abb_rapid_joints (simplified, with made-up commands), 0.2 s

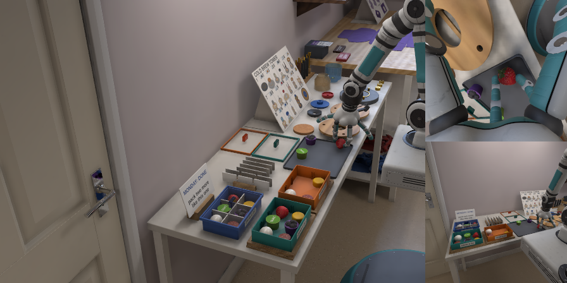R joints 24 6 145 -15 16 -99, 384 -166 41, 18 -16 -97, 3 99 -16, 114, tips 0 -119 127, 112 -36 129, 30 41 147, -16 20 156, -112 -36 129. Torso joints 584. Base. Camera -2 1631 988, 43 -77 -47, -89 -46 -6
MoveAbsJ [24.4,5.6,145.2,-15.2,16.3,-99.4], v10, fine, tool0;
g_MoveTo 113.5;
Set_thumb [0.0,-118.5,127.0];
Set_index [111.5,-36.5,129.2];
Set_middle [29.6,40.7,146.8];
Set_ring [-15.6,20.0,155.7];
Set_little [-111.9,-36.2,129.2];
Set_torso [584.1];
Set_base [0.0,0.0,0.0];

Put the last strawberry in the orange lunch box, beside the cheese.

MoveAbsJ [24.5,3.5,144.9,-13.3,18.5,-101.4], v80, fine, tool0;
g_MoveTo 110.4;
Set_thumb [0.0,-118.8,127.0];
Set_index [111.7,-36.5,129.1];
Set_middle [25.8,38.6,146.0];
Set_ring [-12.1,21.6,155.3];
Set_little [-112.1,-36.1,129.6];
